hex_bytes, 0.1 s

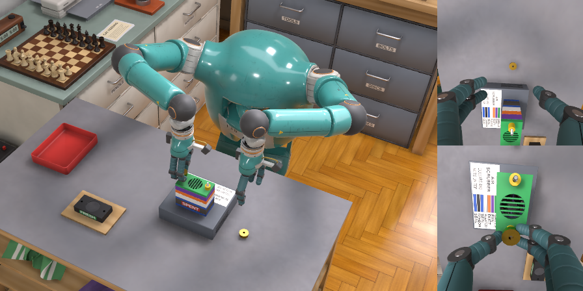R -62 1199 1171, -1 100 0, -34 0 -94, 17, tips 0 -18 145, 12 17 146, -12 15 146. L 121 1179 1090, 1 100 -1, -45 0 -90, 71, tips 0 45 146, 12 -44 147, -12 -44 146. Base. Camera 1366, 2 68 73, 100 -3 0

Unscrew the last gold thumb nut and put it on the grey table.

8008008007FE805556FC08008008008008008008008008008008008008008008006EA800800800800800800800800800800800800
